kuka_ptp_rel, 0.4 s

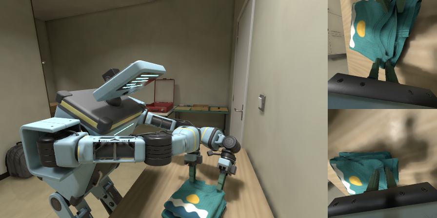R joints 118 -13 -102 67 -92 96 92, 477 79 856, 4 -31 -95, 21 93 -29, 18. L joints 99 16 -69 52 106 -83 -169, 602 46 855, -25 -60 -76, 26 72 -65, 17. Torso joints 390. Base. Camera 553 -599 1346, -30 93 -20, 95 30 -2

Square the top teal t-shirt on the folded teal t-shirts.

R: PTP_REL {A1 -0.17, A2 -0.06, A3 0.66, A4 -0.33, A5 -0.44, A6 -1.54, A7 -0.05}
L: PTP_REL {A1 0.76, A2 0.22, A3 -0.68, A4 0.10, A5 -1.18, A6 -0.57, A7 0.57}
